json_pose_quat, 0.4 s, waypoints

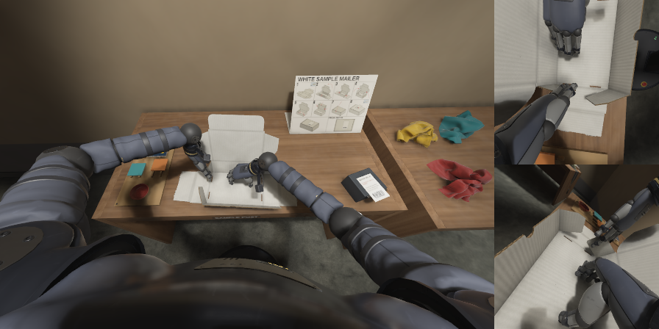R 454 86 17, 2 1 -100, 1 100 1, 73, tips 19 2 124, 20 90 125, 3 90 125, -12 91 121, -28 93 108. L 409 300 98, -56 52 -65, -49 42 76, 29, tips 56 -104 75, 34 -143 96, 3 -152 103, -18 -144 97, -40 -122 87. Base. Head 8 57. Camera 114 8 719, 54 8 -84, 14 -99 0
{"right": {"position": [0.454, 0.086, 0.017], "rotation": [0.012, 0.007, 1.000, 0.004], "gripper": 0.073, "thumb": [0.019, 0.002, 0.124], "index": [0.020, 0.090, 0.125], "middle": [0.003, 0.090, 0.125], "ring": [-0.012, 0.091, 0.121], "little": [-0.028, 0.093, 0.108]}, "left": {"position": [0.409, 0.300, 0.098], "rotation": [0.166, 0.371, -0.828, -0.387], "gripper": 0.029, "thumb": [0.056, -0.104, 0.075], "index": [0.034, -0.143, 0.096], "middle": [0.003, -0.152, 0.103], "ring": [-0.018, -0.144, 0.097], "little": [-0.040, -0.122, 0.087]}, "base": [0.000, 0.000, 0.000], "head": [0.141, 1.001]}

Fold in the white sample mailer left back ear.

{"right": {"position": [0.449, 0.080, -0.005], "rotation": [0.001, 0.007, 1.000, -0.017], "gripper": 0.078, "thumb": [0.019, 0.002, 0.125], "index": [0.021, 0.092, 0.126], "middle": [0.005, 0.099, 0.127], "ring": [-0.012, 0.092, 0.121]}, "left": {"position": [0.418, 0.271, 0.098], "rotation": [0.171, 0.361, -0.831, -0.387], "gripper": 0.033, "index": [0.035, -0.150, 0.087], "middle": [0.009, -0.153, 0.103], "ring": [-0.018, -0.145, 0.097], "little": [-0.040, -0.123, 0.084]}, "head": [0.152, 0.995]}
